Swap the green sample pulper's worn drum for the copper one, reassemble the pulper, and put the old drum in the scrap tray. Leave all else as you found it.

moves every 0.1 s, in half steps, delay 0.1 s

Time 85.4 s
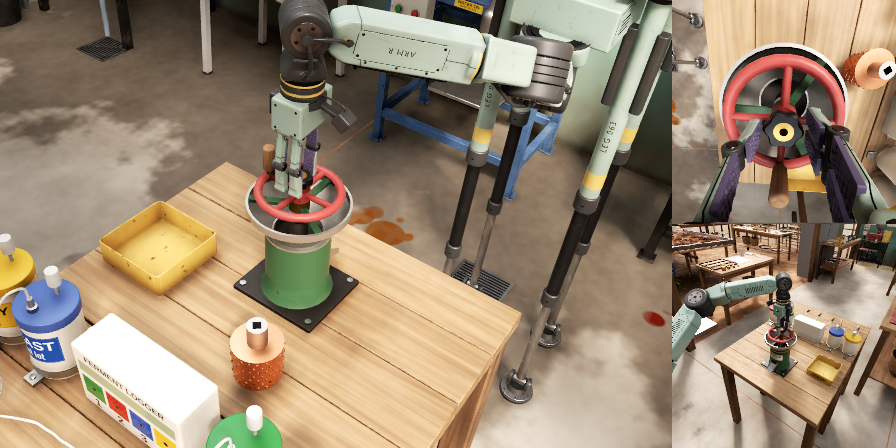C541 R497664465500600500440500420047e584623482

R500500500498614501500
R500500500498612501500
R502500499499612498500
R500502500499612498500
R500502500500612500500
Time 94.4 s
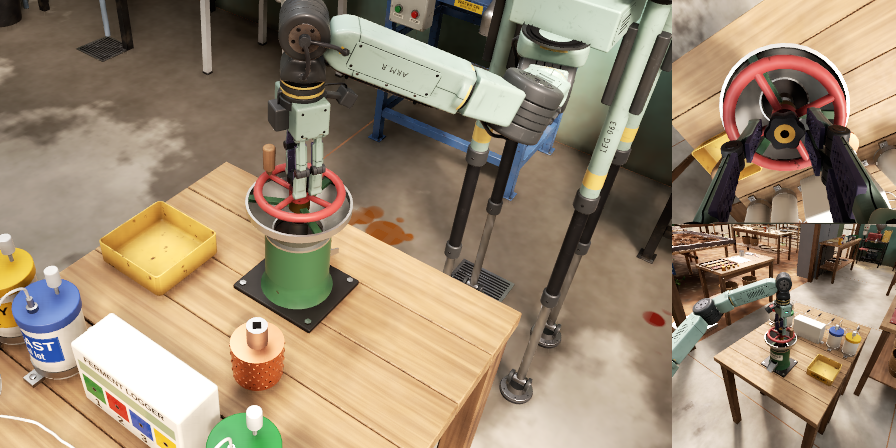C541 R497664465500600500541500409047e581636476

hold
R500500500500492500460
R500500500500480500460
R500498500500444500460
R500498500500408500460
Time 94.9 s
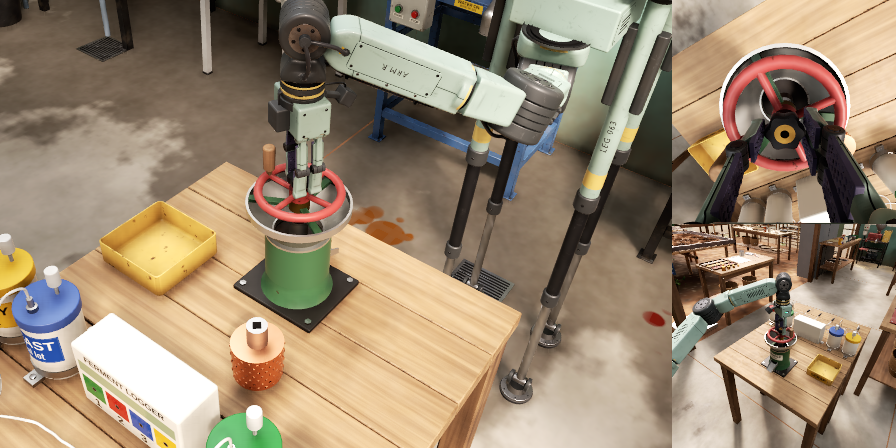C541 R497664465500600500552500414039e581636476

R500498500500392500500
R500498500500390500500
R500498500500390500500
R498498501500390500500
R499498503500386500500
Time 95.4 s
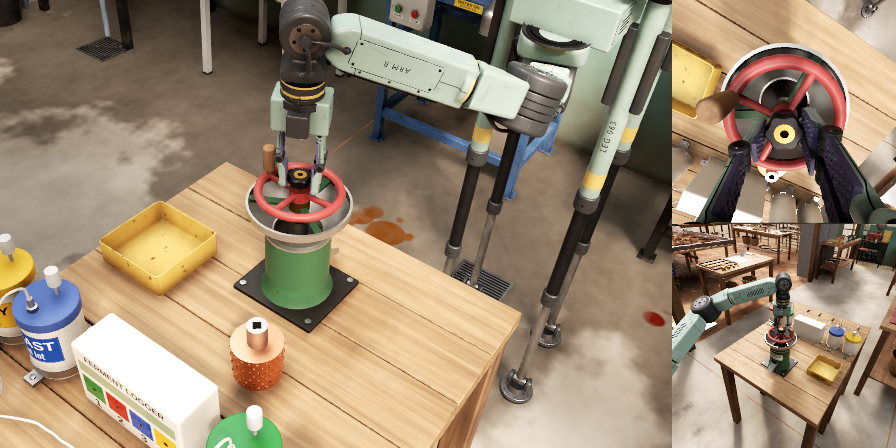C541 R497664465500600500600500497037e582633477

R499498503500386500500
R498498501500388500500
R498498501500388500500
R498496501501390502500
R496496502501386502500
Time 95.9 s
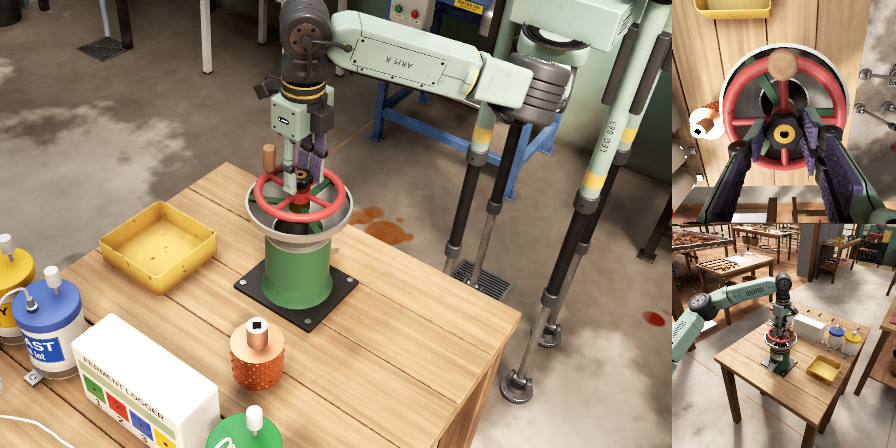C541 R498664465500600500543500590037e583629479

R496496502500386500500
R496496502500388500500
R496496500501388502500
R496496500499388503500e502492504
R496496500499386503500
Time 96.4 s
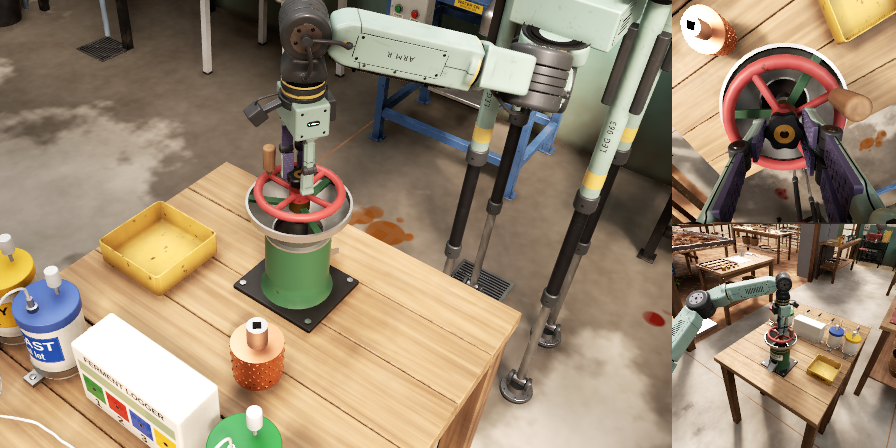C541 R498664465501600500452500588037e584626480

R496496500501388502500
R496496500498388501500e498502501
R496496500498390501500
R497496499498388501500
R497496499498388501500e500500500
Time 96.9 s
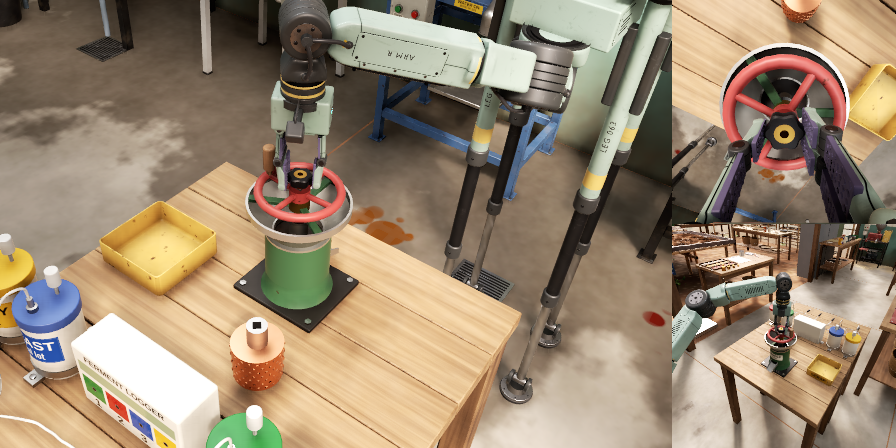C541 R498664465500600500400500502037e584625481

R496494497500388500500
R497494499500388500500e499498503
R497494499498388501500e497504499
R499494498500394500500
R499494498500434500500
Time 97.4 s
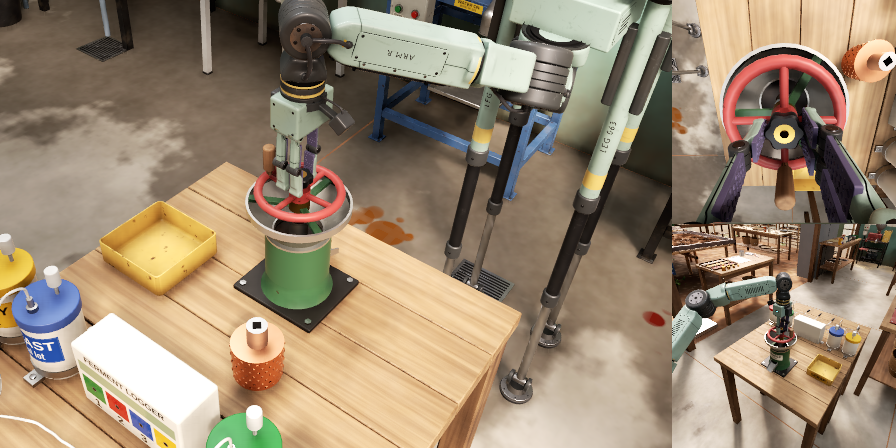C541 R497664465500600500447500415037e584625481

hold
hold
hold
R499494498498508501510
R499494498498520501509
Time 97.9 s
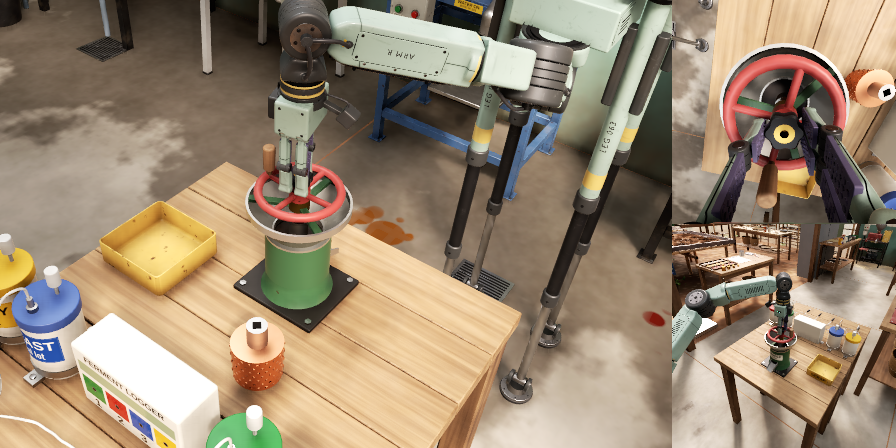C541 R497664465500600500465500406037e584624481

R499496498500558500500
R500502500500594500500
R500502500500608500500
R502500499500608500500
R500500500500610500500
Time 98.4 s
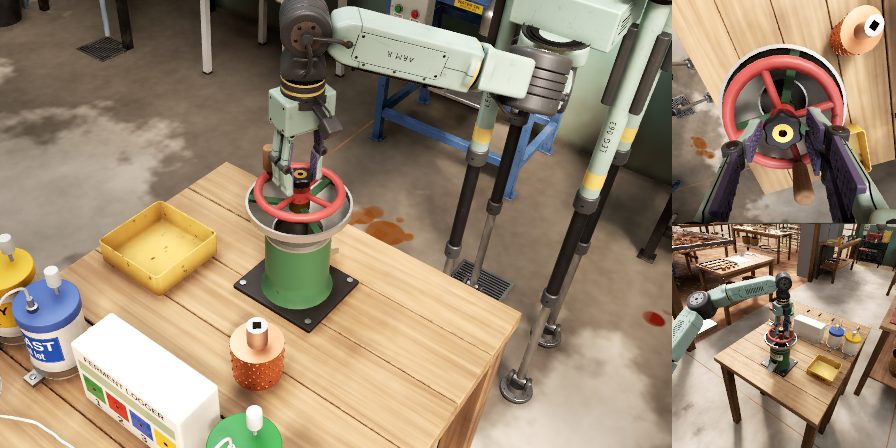C541 R497663465500600500412500452047e583626480

R500500500499612498500
R500502500499610498500
R498502501500612500500
R500500500500614500500
R500500500500612500500
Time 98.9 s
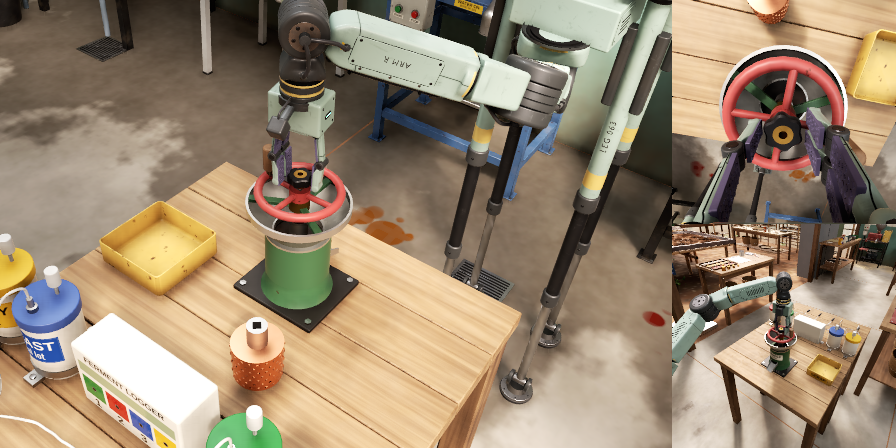C541 R497663465500600500414500552047e582630478

R500500500500612500500
R500500500500614500500
R500500500500614500500
R500502500500612500500
R500502500500612500500
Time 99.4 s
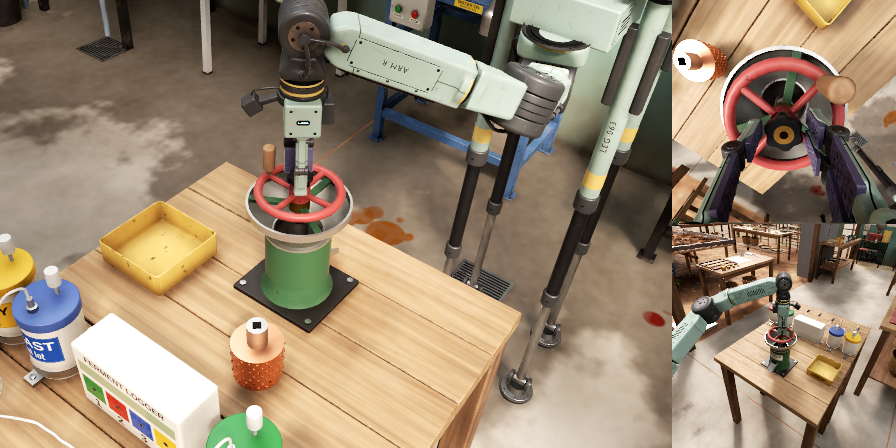C541 R497663465500600500503500600047e581634477

R500500500500610500500
R500500500500612500500
R500500500500610500500
R500500500500610500500e503494501
R500500500500614500500
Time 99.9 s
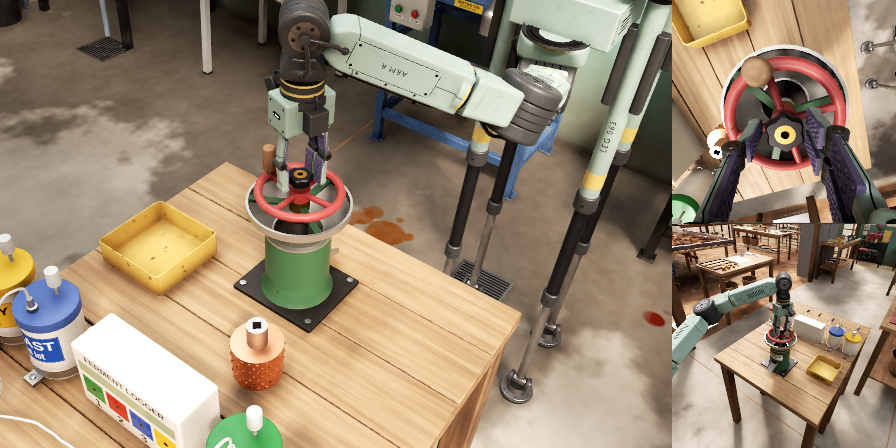C541 R497664465500600500588500548047e580636477

R500500500500610500500
R500502500500610500500
R500500500500612500500
R500500500500612500500e504490503
R500500500500612500500
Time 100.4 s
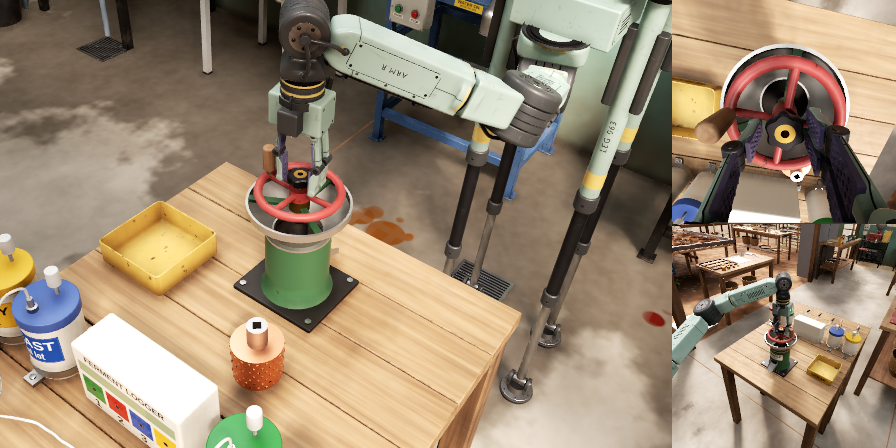C541 R497664465500600500585500448047e580637476

R500498500500604500500
R500502500500564500500
R500502500500524500500
hold
hold
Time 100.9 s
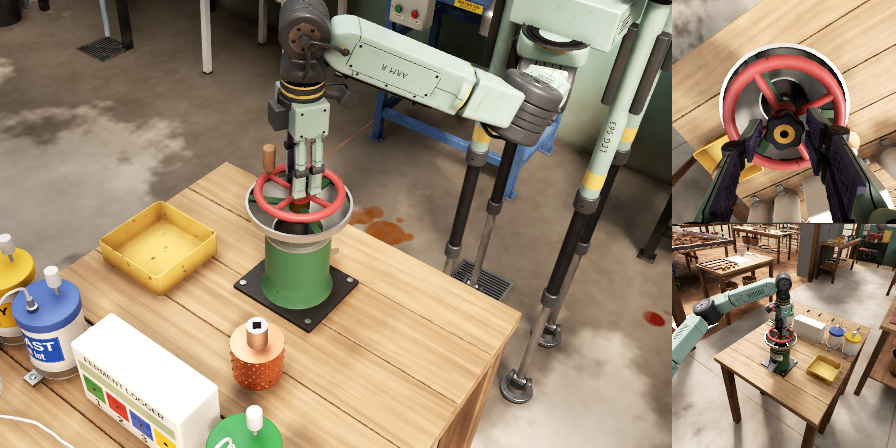C541 R497664465500600500540500409047e581636476

R500500500500498500460
R500498500500488500460
R500498500500450500460
R500500500500410500460
R500500500500394500490
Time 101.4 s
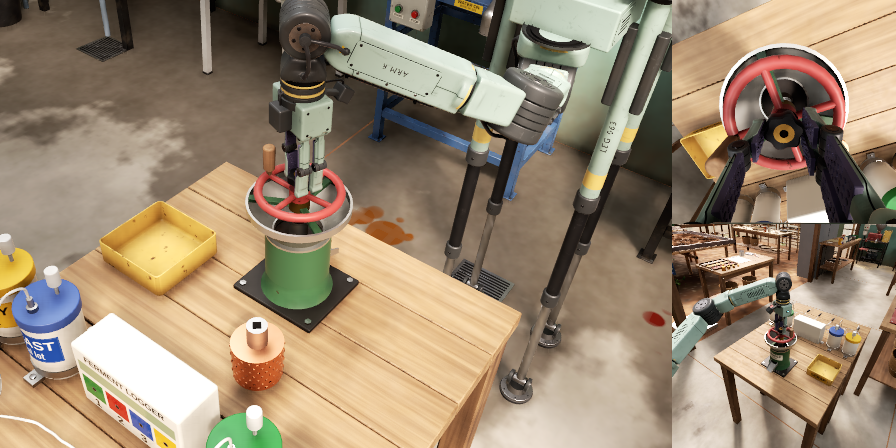C541 R497664465500600500570500428038e581635477

R498500501500390500490
R498500501500390500490
R498500501500386500500
R498500501500386500500
R498498501500388500500
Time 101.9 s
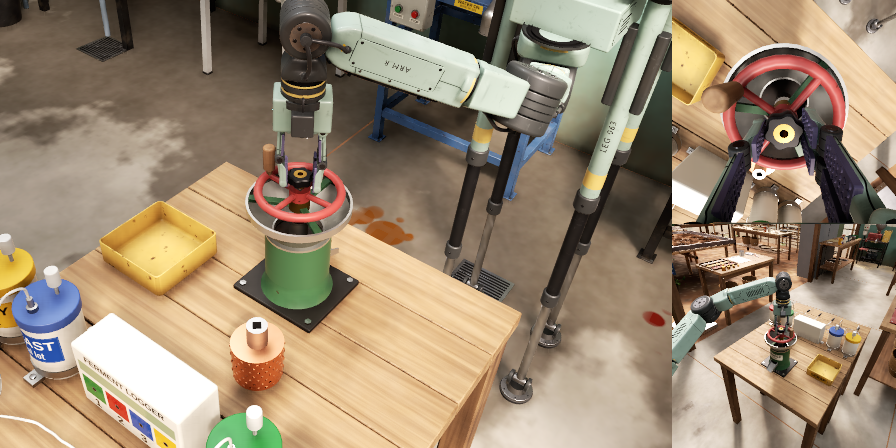C541 R498664465500600500599500513037e582633477

R498498501500388500500
R496498502500388500500
R496498502500388500500
R496498502500388500500
R496498502500388500500
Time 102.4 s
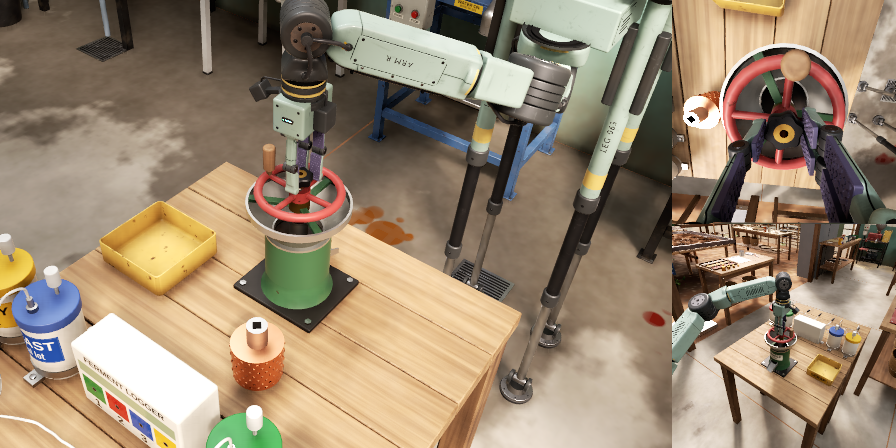C541 R498664465500600500538500592037e583629479

R496498500501390502500
R496498500501388502500
R496498500500386500500
R496498500500388500500
R496498500499388503500e501494502
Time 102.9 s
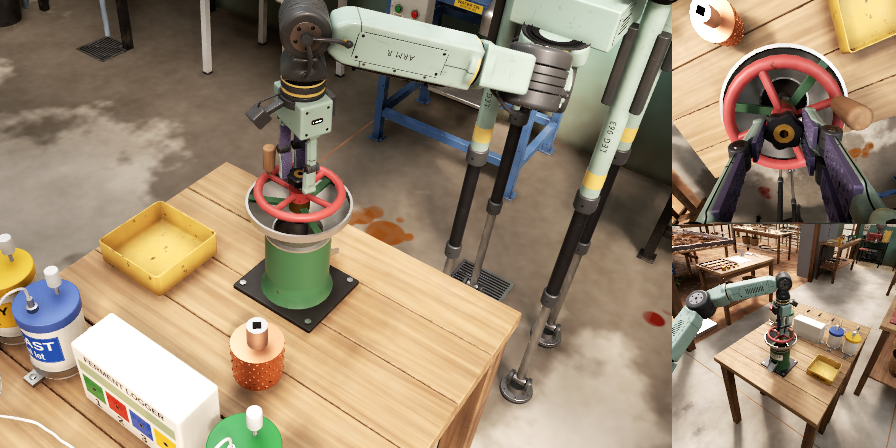C541 R498664465501600500440500580037e583625480

R497498499498390501500
R497496499500388500500e498500501
R497496499498388501500e499502498
R497496499498388501500
R497496499500386500500e498502501
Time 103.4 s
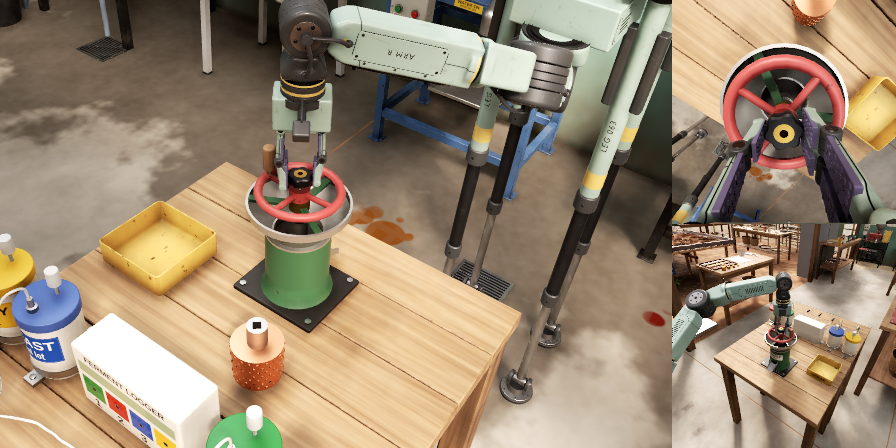C541 R498663465500600500401500488037e584625481

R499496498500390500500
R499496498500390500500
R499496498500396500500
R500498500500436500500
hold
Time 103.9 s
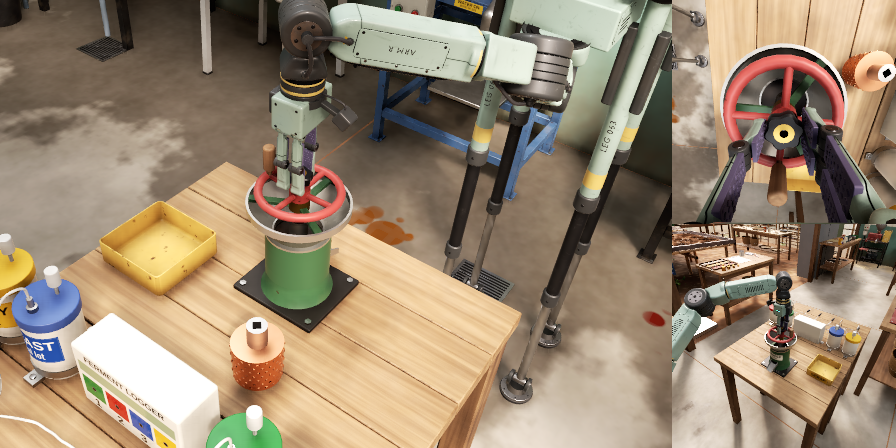C541 R497663465500600500454500411037e584622482

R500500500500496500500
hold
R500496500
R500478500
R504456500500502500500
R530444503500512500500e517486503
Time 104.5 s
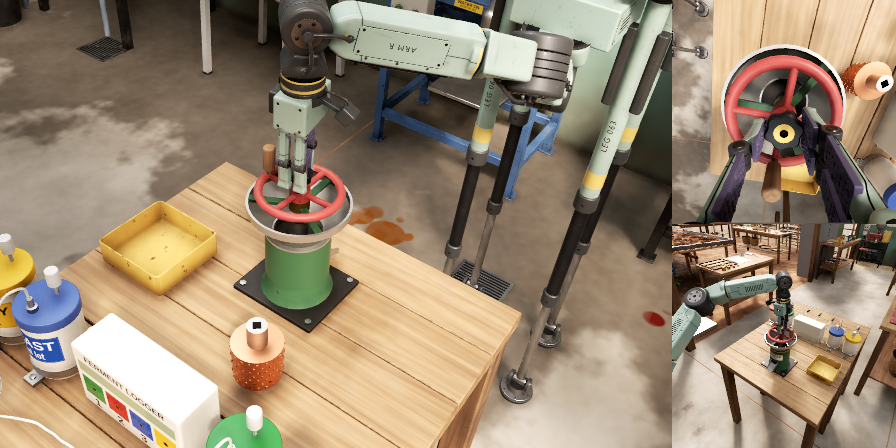C541 R497661465500600500458500409038e583621483

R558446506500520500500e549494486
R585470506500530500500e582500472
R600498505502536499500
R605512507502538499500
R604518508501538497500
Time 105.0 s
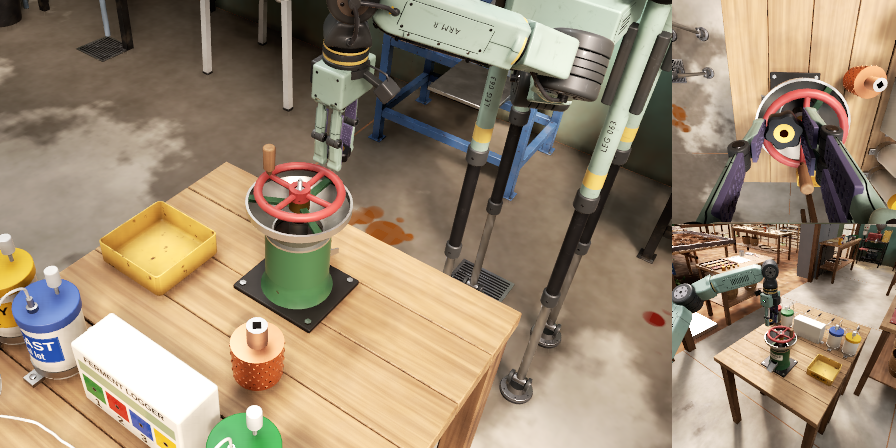C541 R514652466499600500440499420038e599619479

R595528508501538497500
R581538508502538499500
R567550506502538499500
R557562504501540497500
R543570502501538497500e544554481
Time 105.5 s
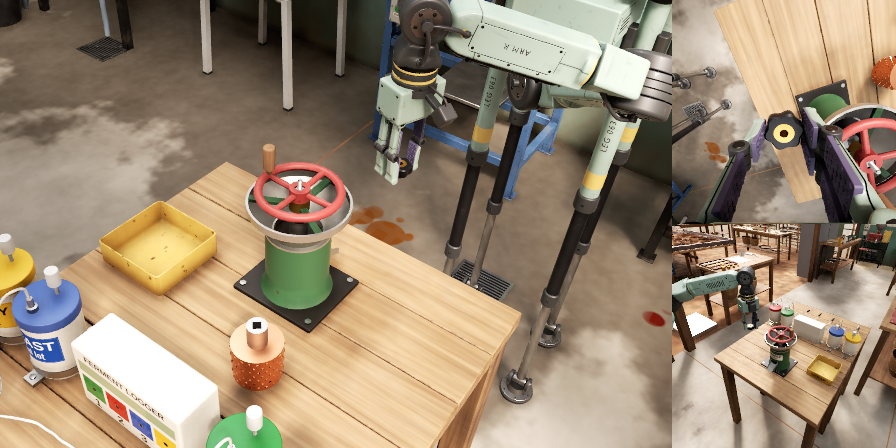C541 R538660468499600500416499446038e625625475

R532580502502538499500e540548486
R521588503502538499500e532542489
R514594502500538500500
R507600501500538500500
R503604501500536500500
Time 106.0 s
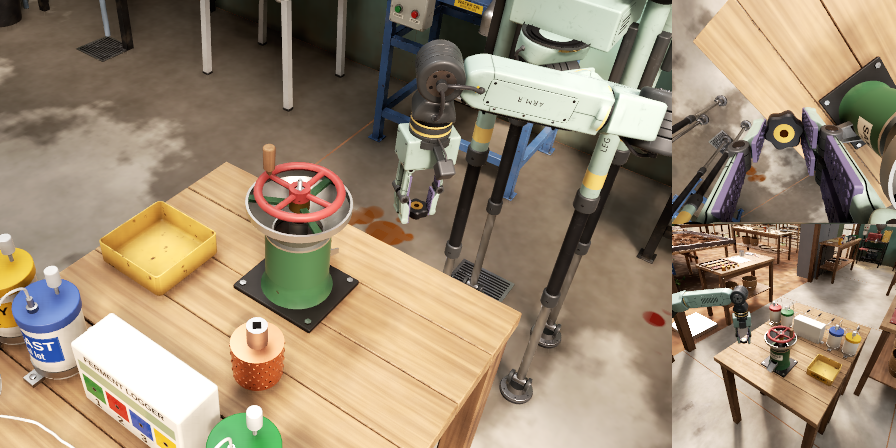C541 R546682469500600500402500480038e635638471

R500606500500536500500
R500606500500536500500
R500588500501532502500
R500568500499524503500
R502536499498512501500
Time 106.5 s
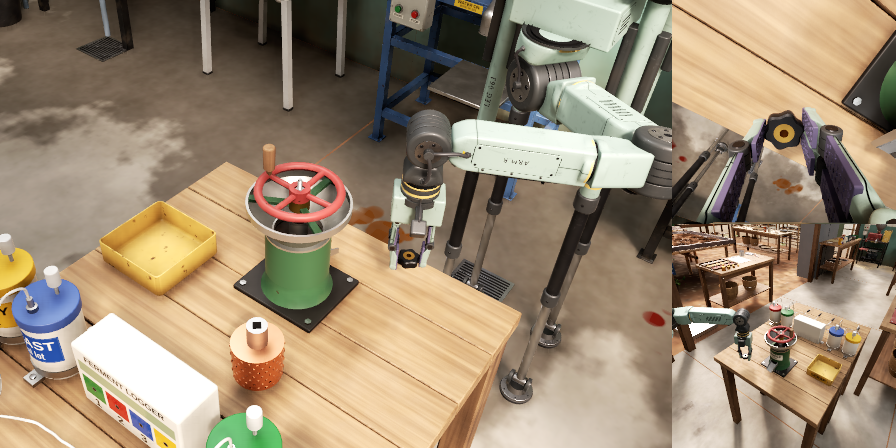C541 R546710469501600501401500513038e636653467

hold
hold
R500498500500500500500
R500502500
R499516503
R499528503e501522497
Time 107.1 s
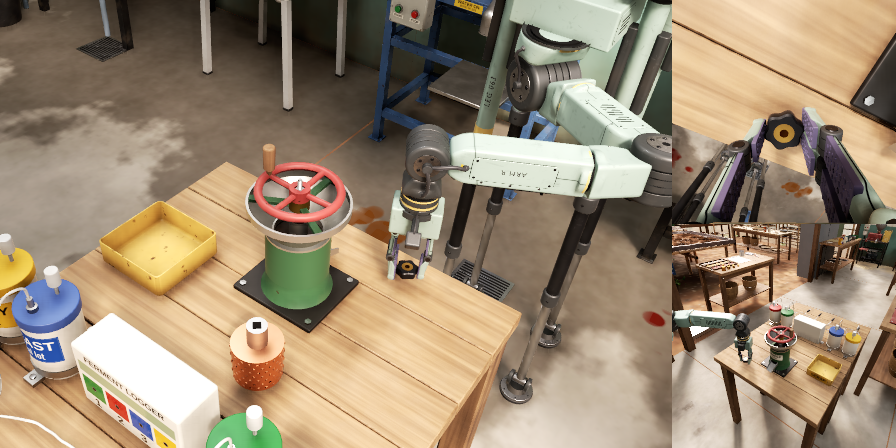C541 R546715468500600500402500519038e637656467

R501530502
R500522500
R500512500
hold
hold
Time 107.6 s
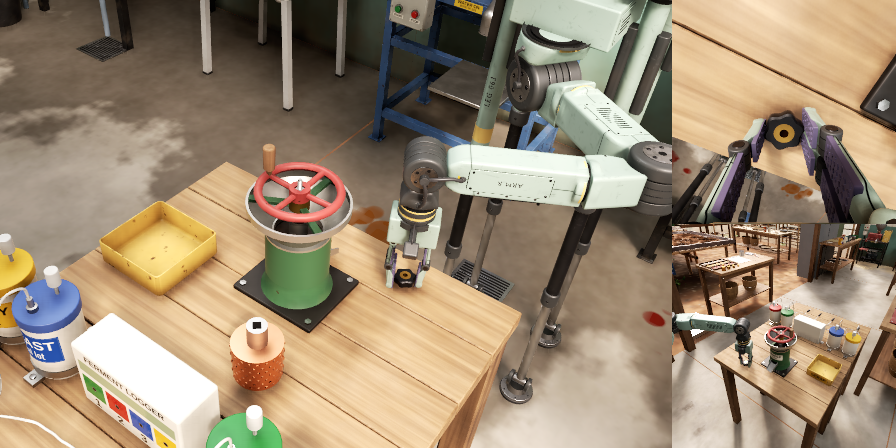C541 R546721469500600500402500519038e636659466

R500504500500500500513
hold
hold
hold
hold
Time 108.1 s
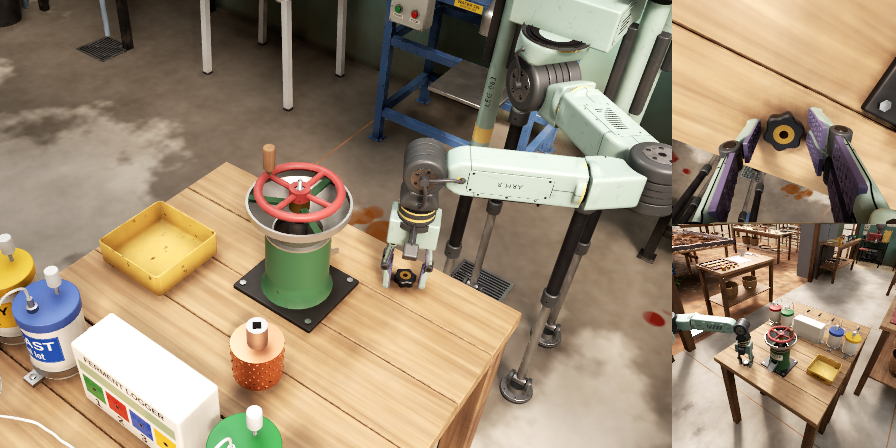C541 R546721469500600500402500519051e637660466

hold
R500486500
R500464500
R496442502496504502500
R493428503492508506500
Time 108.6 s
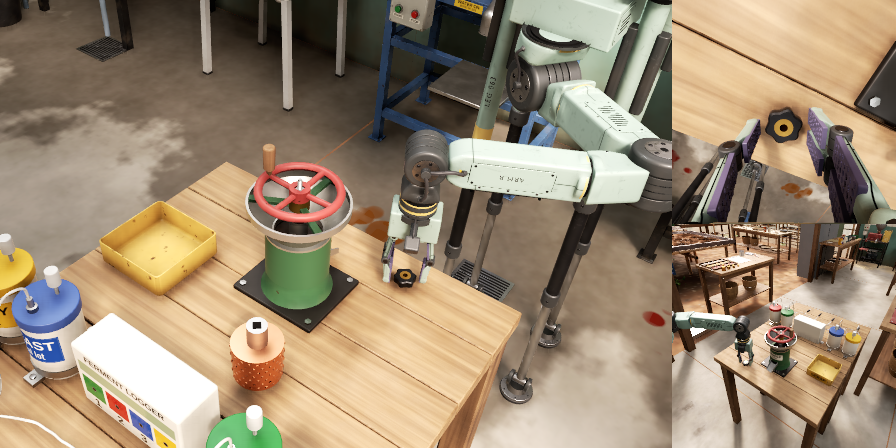C541 R546716469500600500402500519051e637658467

R486414507485512510491
R479406512479516512500
R476398516476520514500
R474394515474522515500e503454512
R473398513474522515500e498462510
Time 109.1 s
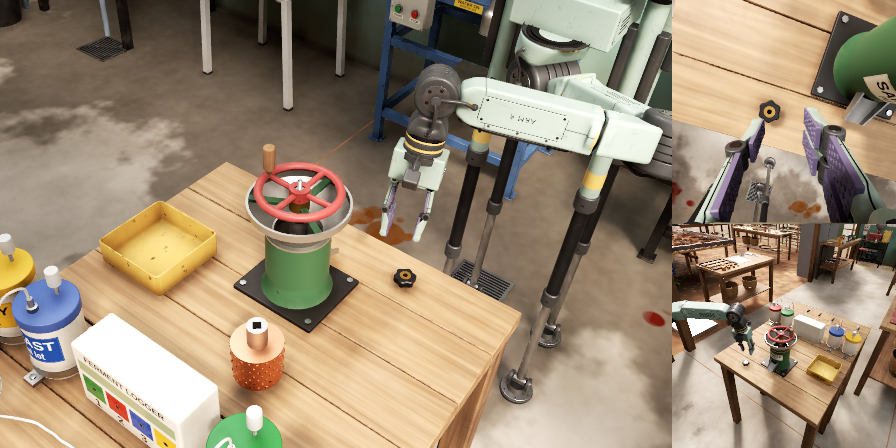C541 R541691472488598483406494534042e637645469

R467404514475522517500
R458412514475522517500
R449422513475522517500
R440434513474522515500
R431442513475522517500e462482500
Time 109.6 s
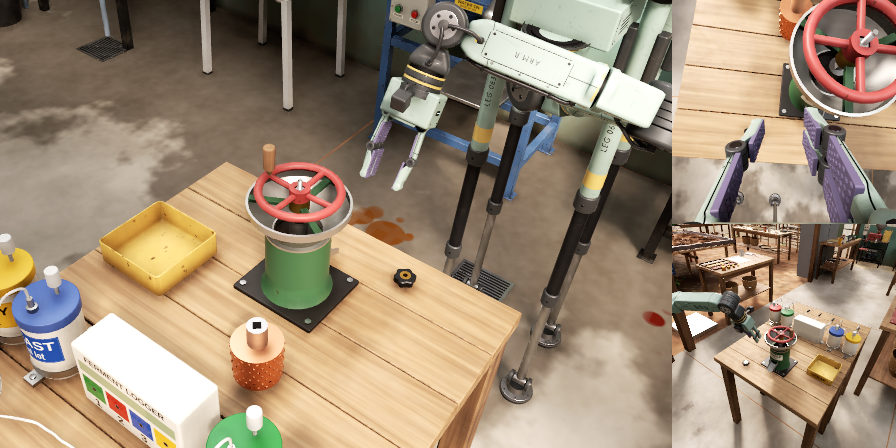C541 R530667475468588465416492554042e635635472

R425452514473522517500e447510487
R419462512475522517500e442516485
R410470512475522517500e443504492
R406476512473522517500
R410484512475520517500
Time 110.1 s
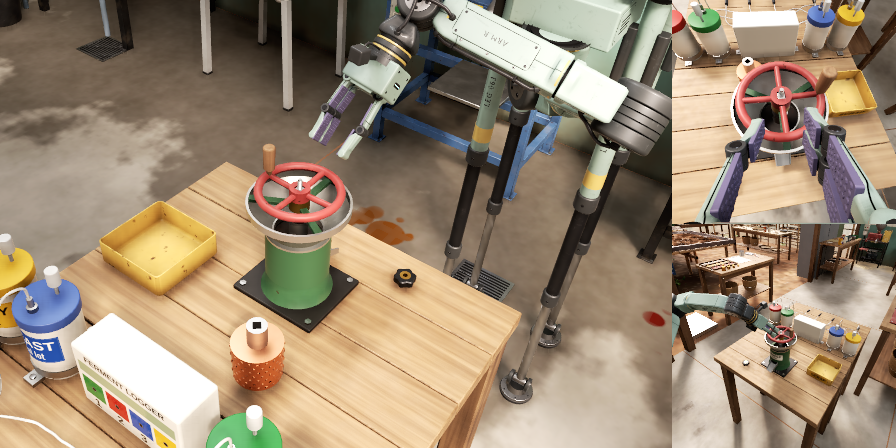C541 R508656479448572454430495572042e621634470

R422492508479516512500
R447498505486510509500
R477500502
R497500499499502503500
hold
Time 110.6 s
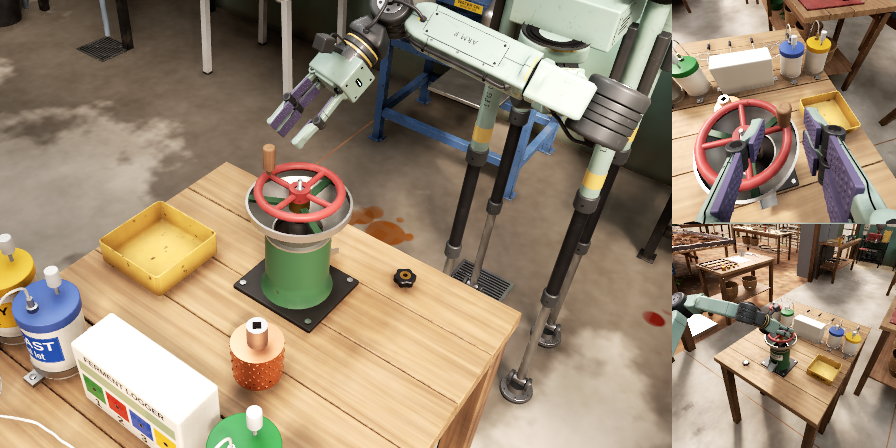C541 R494654481438561451438500578042e611633470

hold
R487516491
R474528479
R470534474
R470532474
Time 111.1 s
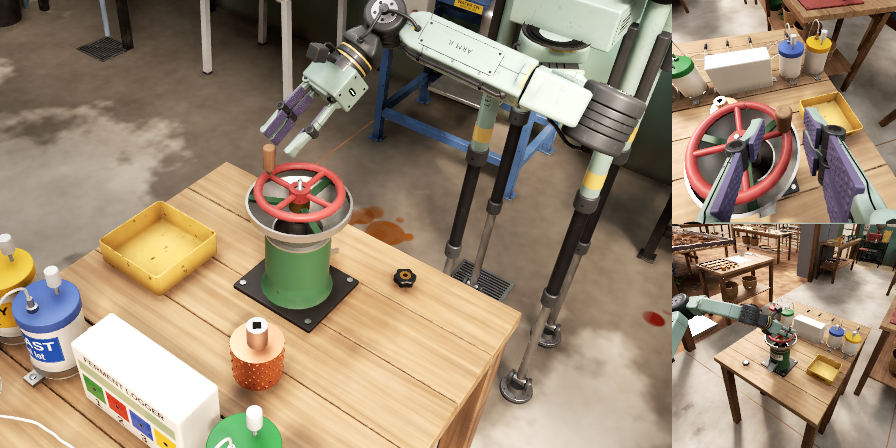C541 R489659477437561451438500579042e608636469

R475524481
R482518486
hold
R498502496
hold
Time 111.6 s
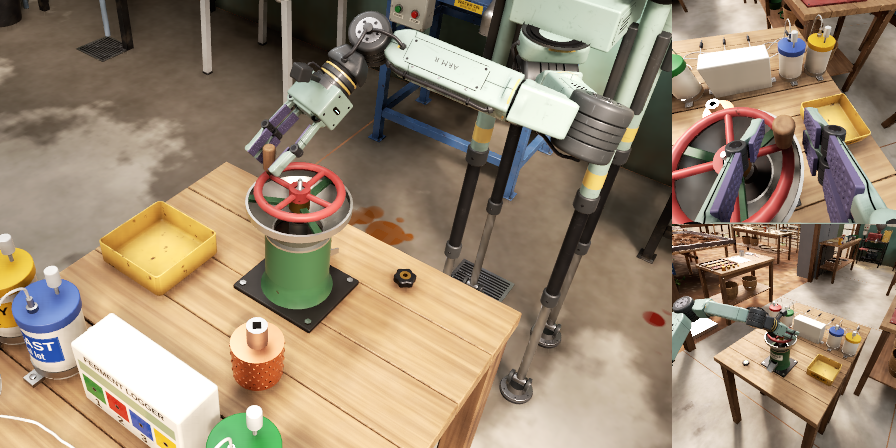C541 R485663474437561451439500579042e606638469

R500500500500500500460
R500500500500500500460
R500500500500500500460
hold
hold
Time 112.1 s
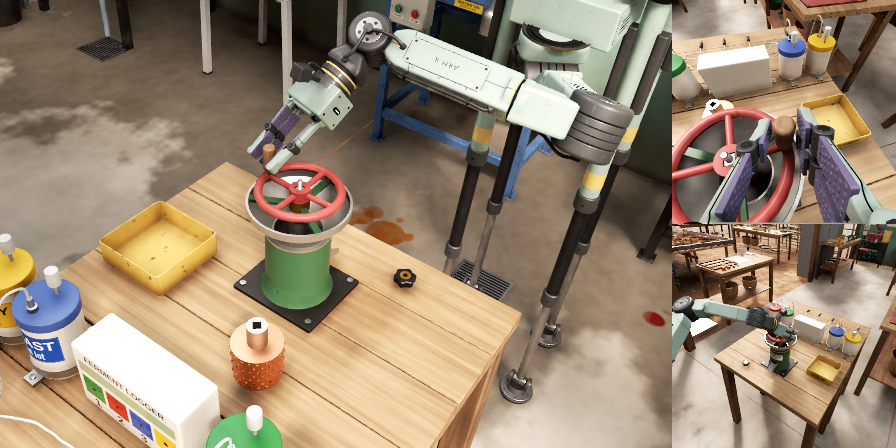C541 R485662474437561451439500579022e606639469

hold
hold
hold
hold
hold
R500484500
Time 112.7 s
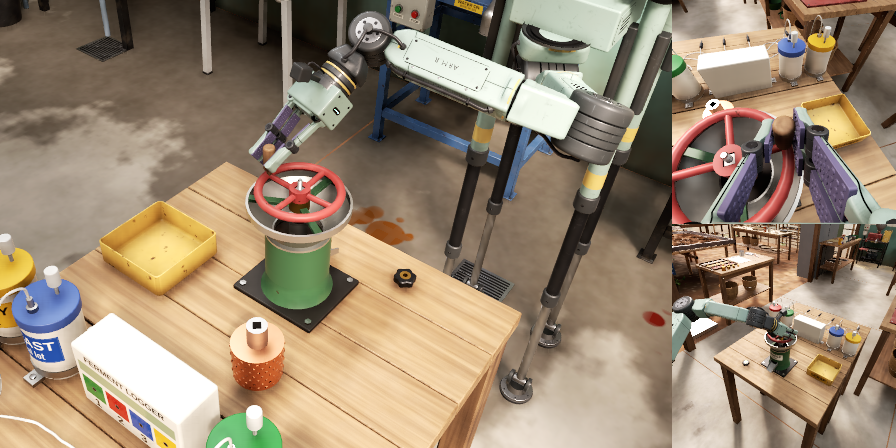C541 R485662474437561451439500579019e606639469

R500470500
R501460502
R501454502
R500450500
R498446505e485494505
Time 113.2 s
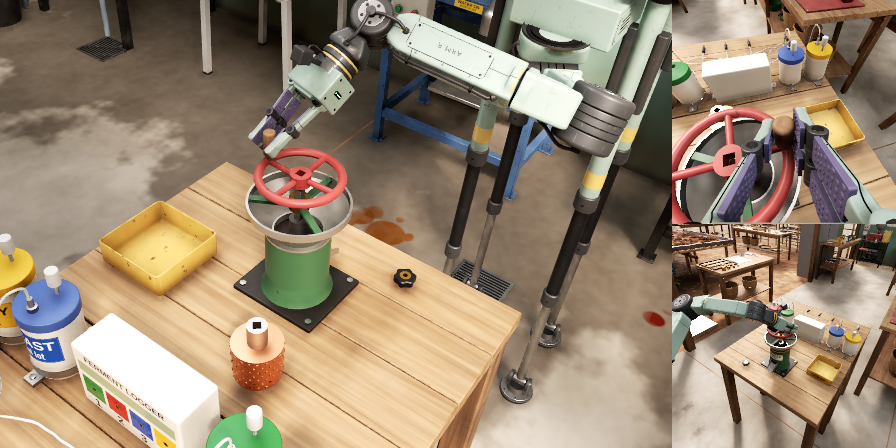C541 R485654474437561451438499579019e606636470

R492446526497504499500e469502504
R481448549497508499500e460490510
R472470571499510498500
R467496589499512498500e443506510
R464510597498512501500e431522509
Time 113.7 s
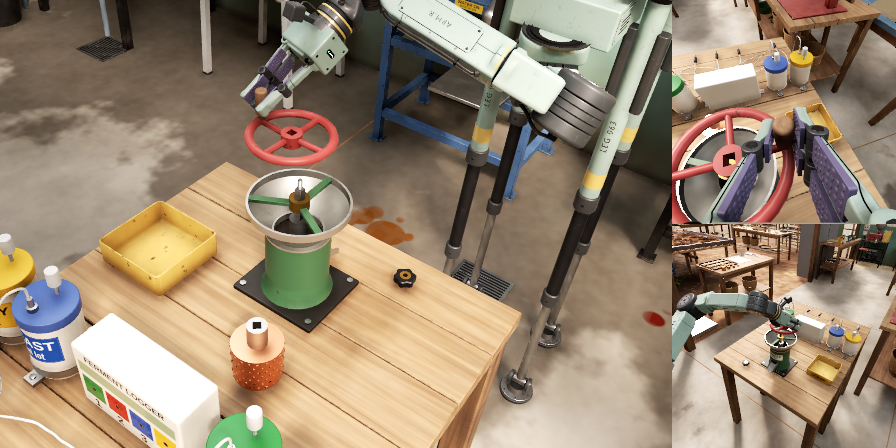C541 R480643489434561456444500583019e594634473

R464514597498514501500e437516512
R466520596500516500500e446504517
R468534591499516498500
R471552578499516498500
R475568568500518500500
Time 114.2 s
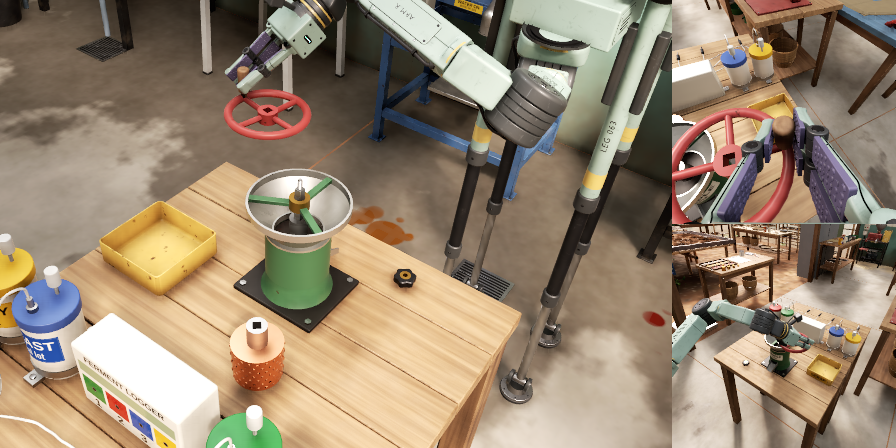C541 R471650512429561464455501589019e582636476

R483582552500518500500
R488592539500516500500
R492596526499516498500
R496600515499516498500e509536487
R501602506499514498500e516540483
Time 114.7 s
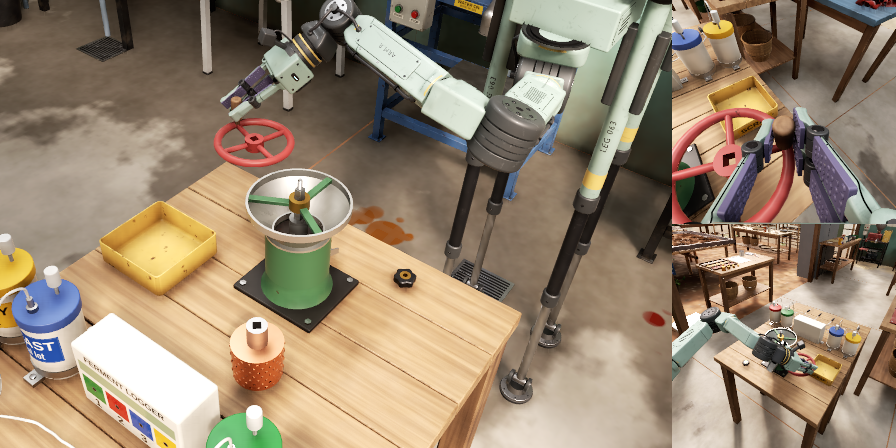C541 R467674523424561476470500595019e576647475

R503600501500512500500e515550484
R502602499499512498500
R500594500499512498500
R500580500499512498500
R503560501500508500500
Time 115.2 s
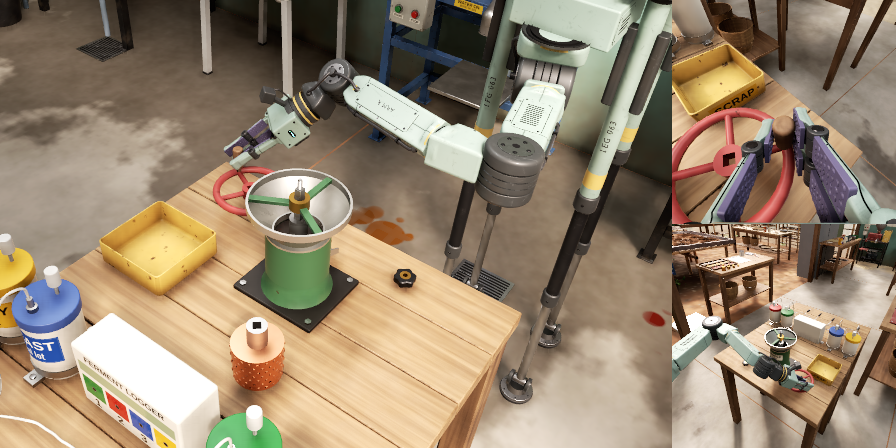C541 R467701524422561485481500598019e580661471

R503532501
hold
hold
R502498499497500499500
R501500497
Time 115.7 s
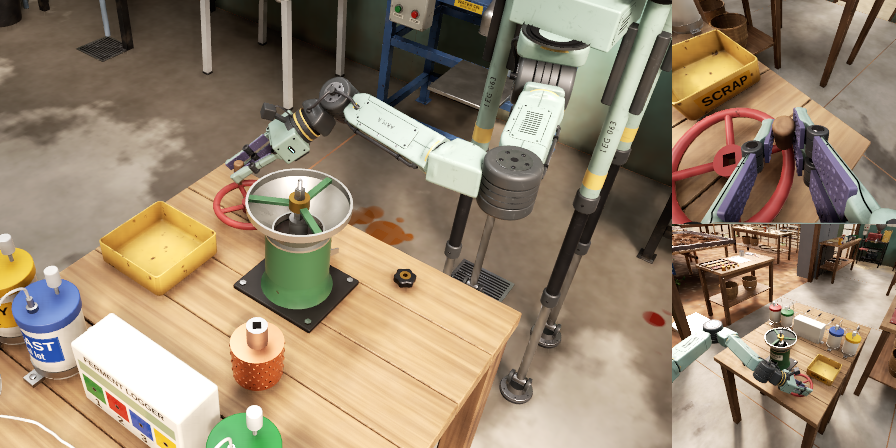C541 R467707524422561487484500599019e582667470

R499514498
R499526498499500498500e500510500
R500528500e500510500
R502520499e500510500
R502512499e498504501
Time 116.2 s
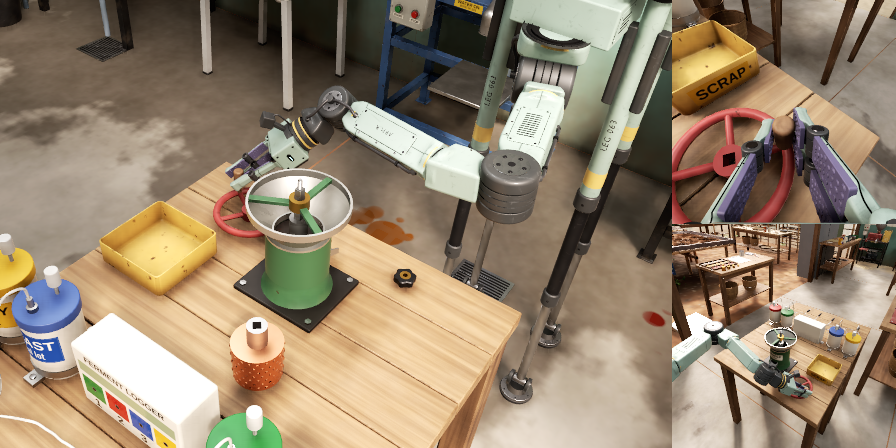C541 R467713523422561487484500599019e581669470

Re498500501
hold
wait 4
R499498498
hold
hold
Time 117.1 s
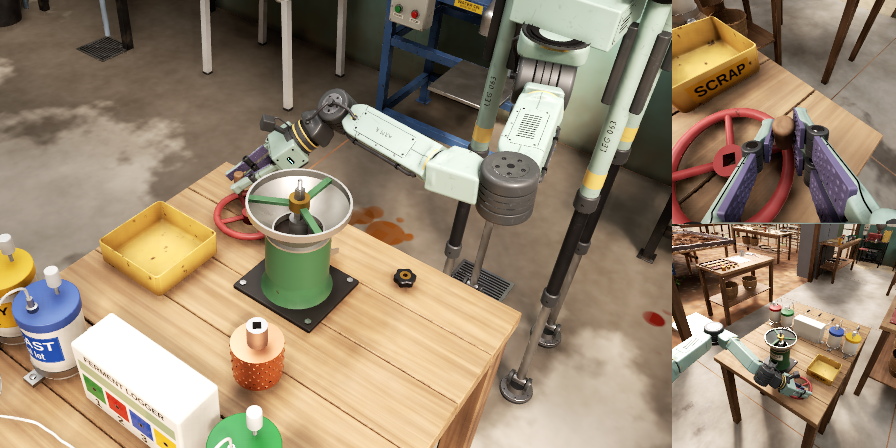C541 R467714523422561487484500599019e581670470

hold
R500500500500500500523
hold
hold
hold
hold
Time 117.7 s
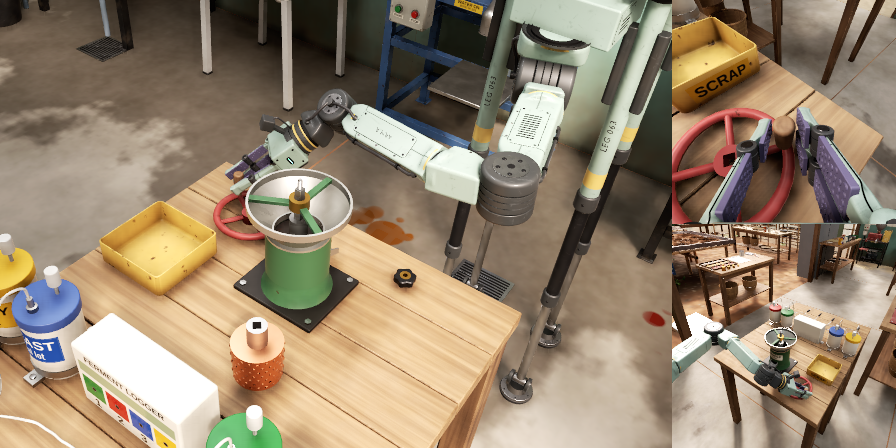C541 R467714523422561487484500599030e581670470

hold
R507490501
R520472504
R529454500500498500500e517466494
R533444495500494500500
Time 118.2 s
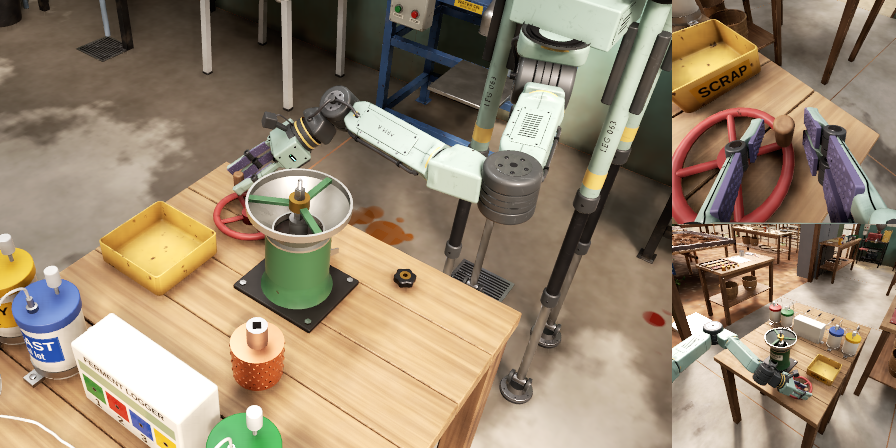C541 R469711523422561487484500599042e583669470

R538432482500486500500
R540422468499476503500
R544414457499470503488e523446498
R546412452498466501500
R549418445498464501500
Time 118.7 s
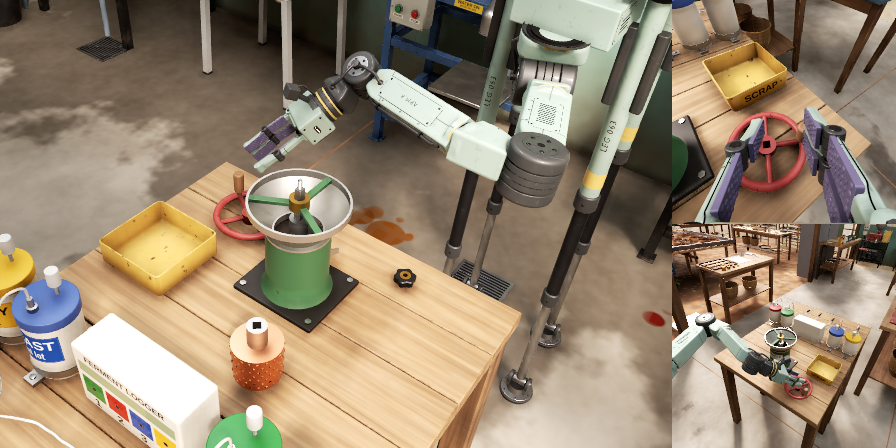C541 R479692517424560474468500595041e589657468

R552428442498464501500
R558436435499462503500
R564446425499460503500
R569460421498462501500
R571470417498462501500
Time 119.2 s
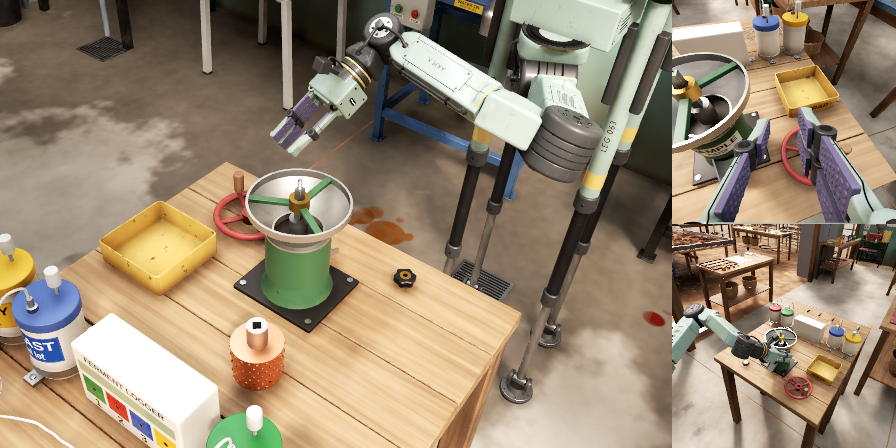C541 R494673501436559450439500579030e598646468

R564480425498466501500
R554488437498472501500
R537496456498482501500
R516500482500492500500
hold
